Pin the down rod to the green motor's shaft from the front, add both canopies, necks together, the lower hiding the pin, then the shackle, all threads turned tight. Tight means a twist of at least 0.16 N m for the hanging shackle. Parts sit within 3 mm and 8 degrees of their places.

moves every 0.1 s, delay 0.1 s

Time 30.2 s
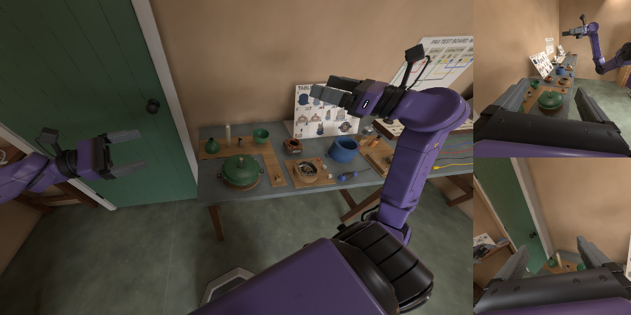C549 R558544358429507570571507570094e608617286 L438573328590507543540523412094e379542225

hold
B501500497
B502500489
B504500476
L501500501 B506500464
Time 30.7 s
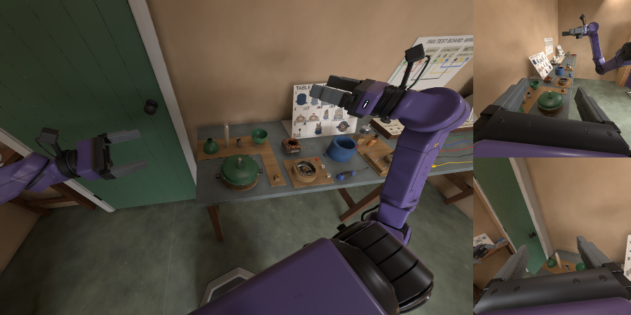C549 R558544358429507570571507570094e607617287 L438573328590507543540523412094e379542224

R502501501 B508500454
B510500445
R502500500 L501500501 B511499436
B512499429
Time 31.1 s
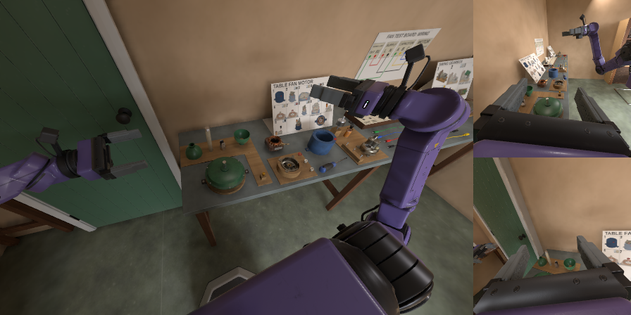C549 R558544358429507570571507570094e606617288 L438573328590507543540523412094e379542222

B513499425
R501500499 B514499422
L501500500 B514499420
B514499421
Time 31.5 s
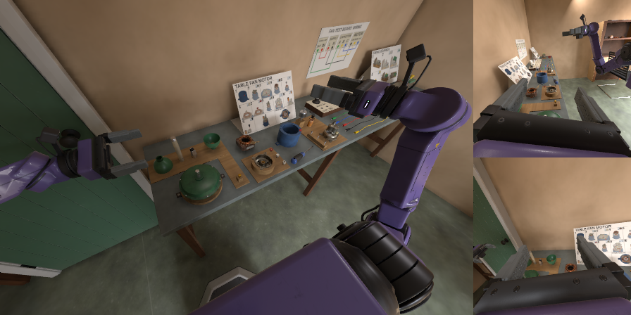C549 R558544358429507570571507570094e606617288 L438573328590507543540523411094e379542221

B514499423
B513499427
B512499433
B511499441
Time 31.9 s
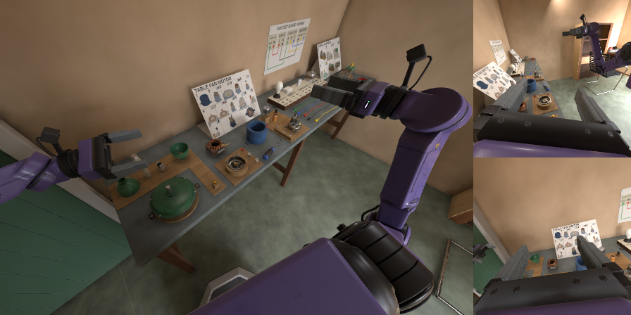C549 R558544357429507570571507570094e606617288 L439573328590507543540523411094e379542222

L499500499 B509499449
R499500500 B507500459
B505500470
R499499500 B503500482
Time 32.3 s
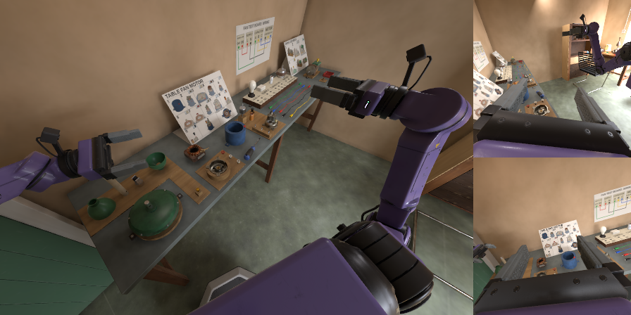C549 R558544357429507570571507570094e607617287 L438573328590507543540523411094e379542224

L499500499
R498499500 L498499498
hold
hold
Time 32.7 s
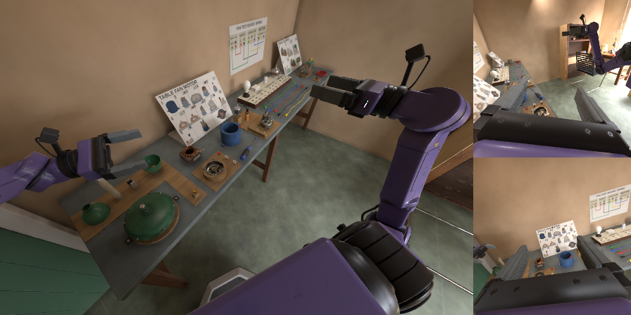C549 R558544358429507570571507570094e608617286 L438573328590507543540523412094e379542226

hold
L500500501
L497500504499497500500
L494501508498494499500
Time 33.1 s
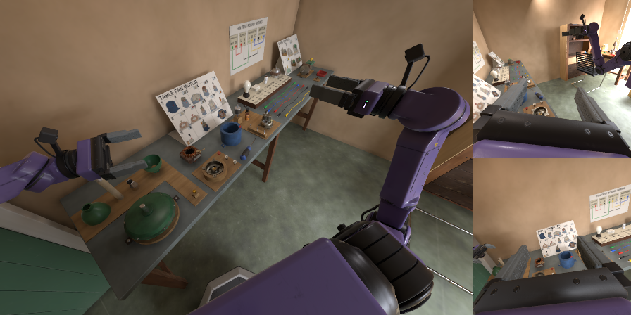C549 R558544358429507570571507570094e608617286 L438573328590507543541523412094e379542225

L489502514496489499500
L485502519494486498460
L481502524493482498460
L479503526492480498464
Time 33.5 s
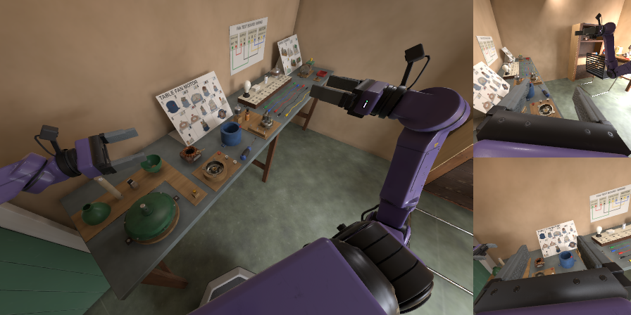C549 R558544358429507570571507570094e608617286 L434574333583508555553517417070e379541225

L478504526492479498500
L477505525492479498500
L476506523491479498500
L475507521491479498500
